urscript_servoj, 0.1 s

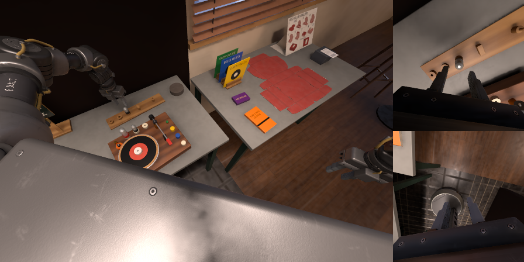R joints 110 72 -122 132 -76 -4 -14, 348 -429 252, 0 0 -100, -30 -95 0, 38. L joints 84 50 -123 57 -55 15 -68, 533 576 111, 0 0 -100, 14 -99 0, 45. Torso joints 875. Base. Camera 115 17 753, 47 12 -87, 25 -97 0
servoj([1.9219, 1.2514, -2.1275, 2.3072, -1.3300, -0.0631, -0.2474]) # right
rq_move(168) # right
servoj([1.4593, 0.8772, -2.1439, 1.0032, -0.9618, 0.2678, -1.1954]) # left
rq_move(151) # left
set_torso([0.875])
set_base([0.000, 0.000, 0.0000])

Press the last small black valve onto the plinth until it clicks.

servoj([1.9215, 1.2527, -2.1280, 2.3083, -1.3299, -0.0641, -0.2476]) # right
servoj([1.4316, 0.8668, -2.1444, 0.9892, -0.9342, 0.2607, -1.1898]) # left
set_base([0.000, 0.000, 0.0002])
